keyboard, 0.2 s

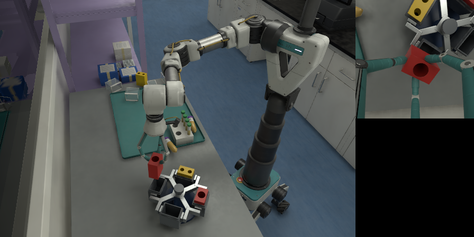R -77 833 704, -1 100 -4, -29 -4 -96, 40, tips 0 -23 198, 23 15 199, -23 15 199. Base. Camera 1054, 1 66 75, 100 -1 0

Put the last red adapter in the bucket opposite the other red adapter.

> d4 r2 s18 e1 x15 index 1 1 0 middle -1 1 0
